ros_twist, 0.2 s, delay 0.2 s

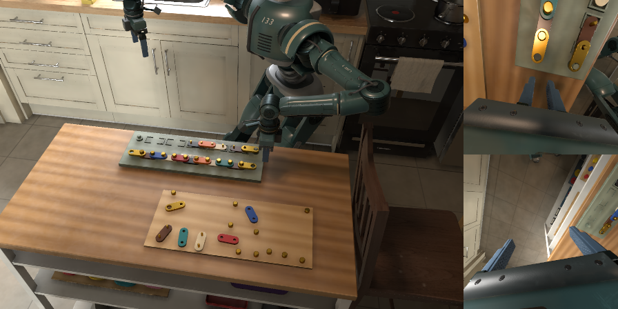R 525 -185 269, 0 0 -100, 0 100 0, 110. L 292 372 77, 1 0 -100, -59 -81 0, 24. Base. Camera 838 1180 1043, -32 -63 -71, -89 46 0

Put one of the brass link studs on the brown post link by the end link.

right_twist: {linear: {x: 0.000, y: 0.000, z: 0.000}, angular: {x: 0.00, y: 0.00, z: 0.00}}
right_gripper: {position: 0.110}
left_twist: {linear: {x: -0.024, y: 0.209, z: 0.001}, angular: {x: 0.00, y: 0.00, z: 0.00}}
left_gripper: {position: 0.024}
cmd_vel: {linear: {x: 0.000, y: 0.000}, angular: {z: 0.00}}
